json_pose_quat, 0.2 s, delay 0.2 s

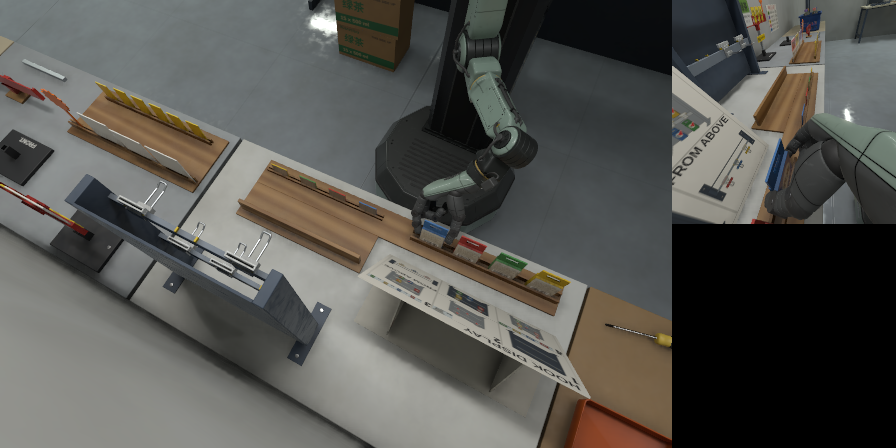R 572 152 69, 63 22 -74, 6 -97 -24, 37, tips 20 18 149, 19 94 150, 8 52 89, -13 48 80. Base. Camera 972 217 997, -30 -28 -91, -53 85 -8
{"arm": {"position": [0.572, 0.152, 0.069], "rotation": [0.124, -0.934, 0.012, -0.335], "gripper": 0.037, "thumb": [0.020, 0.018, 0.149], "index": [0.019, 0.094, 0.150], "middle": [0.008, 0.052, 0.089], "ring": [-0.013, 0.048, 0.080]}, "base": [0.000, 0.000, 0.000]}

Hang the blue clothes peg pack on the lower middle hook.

{"arm": {"position": [0.572, 0.152, 0.072], "gripper": 0.020, "thumb": [0.020, 0.030, 0.148], "index": [0.021, 0.082, 0.149], "middle": [0.008, 0.052, 0.082], "ring": [-0.013, 0.049, 0.074]}}
